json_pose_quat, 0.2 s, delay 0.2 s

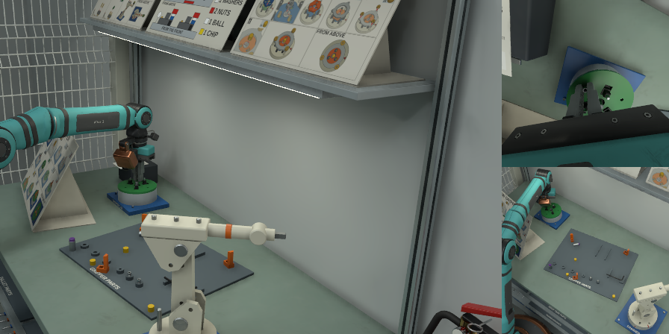R 883 7 78, 0 0 -100, 25 -97 0, 8. Base. Camera -455 -1405 797, 78 54 -33, 58 -81 4
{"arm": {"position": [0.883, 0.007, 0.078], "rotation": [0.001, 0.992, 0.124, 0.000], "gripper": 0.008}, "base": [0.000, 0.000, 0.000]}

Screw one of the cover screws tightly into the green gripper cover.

{"arm": {"position": [0.883, 0.006, 0.078], "rotation": [0.001, 0.963, 0.268, 0.000], "gripper": 0.018}}
